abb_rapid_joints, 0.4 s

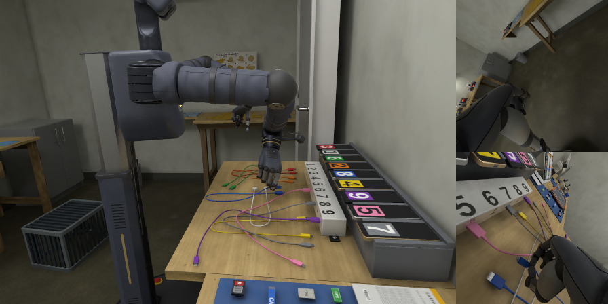R joints 86 15 -117 96 -88 100 -5, 407 -125 38, -19 2 -98, -12 -99 0, 0, tips 17 38 107, 19 52 108, 7 45 64, -10 43 56, -21 42 52. L joints 112 63 -130 111 -95 105 -28, 389 413 144, -18 -7 -98, 34 -94 0, 71, tips 15 12 123, 15 -104 124, 6 -43 74, -10 -40 67, -21 -39 60. Torso joints 709. Base. Camera 207 -1006 432, 7 96 -28, 99 -9 -5
T_ROB_R: MoveAbsJ [86.2,15.2,-117.2,95.9,-88.0,99.8,-5.1], vmax, fine, tool0;
T_ROB_R: g_MoveTo 0.0;
T_ROB_R: Set_thumb [17.2,38.1,106.6];
T_ROB_R: Set_index [19.5,51.7,108.3];
T_ROB_R: Set_middle [6.7,44.8,63.9];
T_ROB_R: Set_ring [-10.3,43.0,56.4];
T_ROB_R: Set_little [-21.4,41.7,51.6];
T_ROB_L: MoveAbsJ [111.6,62.5,-130.1,111.3,-94.9,104.8,-28.1], vmax, fine, tool0;
T_ROB_L: g_MoveTo 70.9;
T_ROB_L: Set_thumb [15.1,12.3,123.0];
T_ROB_L: Set_index [15.3,-104.0,124.3];
T_ROB_L: Set_middle [6.1,-43.3,74.4];
T_ROB_L: Set_ring [-9.8,-39.7,66.5];
T_ROB_L: Set_little [-21.3,-39.0,59.5];
Set_torso [708.8];
Set_base [0.0,0.0,0.0];

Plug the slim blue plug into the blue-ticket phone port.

T_ROB_R: MoveAbsJ [89.5,14.1,-114.3,84.0,-84.7,103.9,-13.8], vmax, fine, tool0;
T_ROB_R: Set_thumb [19.3,51.9,98.4];
T_ROB_R: Set_index [21.7,38.6,99.2];
T_ROB_R: Set_middle [6.7,44.9,64.2];
T_ROB_R: Set_ring [-10.4,43.2,56.0];
T_ROB_R: Set_little [-20.9,41.8,51.6];
T_ROB_L: g_MoveTo 71.5;
T_ROB_L: Set_thumb [15.1,12.0,123.1];
T_ROB_L: Set_index [15.8,-105.7,124.1];
T_ROB_L: Set_middle [6.2,-43.3,74.3];
T_ROB_L: Set_ring [-9.9,-39.4,67.3];
T_ROB_L: Set_little [-21.1,-39.0,59.4];
